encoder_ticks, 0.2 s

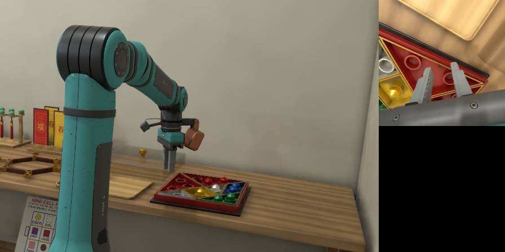R joints -18 -1 110 -1 71 50, 603 170 77, 0 -1 -100, 53 85 0, 31. Camera -536 -620 468, 83 53 -18, 54 -84 7
1848,2033,3300,2042,2857,2614,31

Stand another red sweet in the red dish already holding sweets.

1758,2042,3296,2047,2852,2701,31
